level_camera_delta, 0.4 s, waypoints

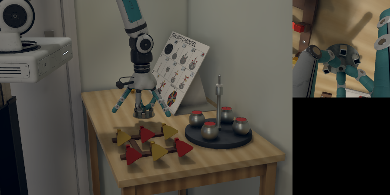R -25 514 1413, 0 100 0, 30 0 95, 15, tips 0 -15 132, 102 -33 139, 9 12 132, -9 13 132, -103 -33 138. Base. Camera 1357, -1 31 95, 100 3 0

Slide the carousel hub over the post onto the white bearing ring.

R566427475500528500486t500505496i497501502m497495497r503496497l511503506 B500500500
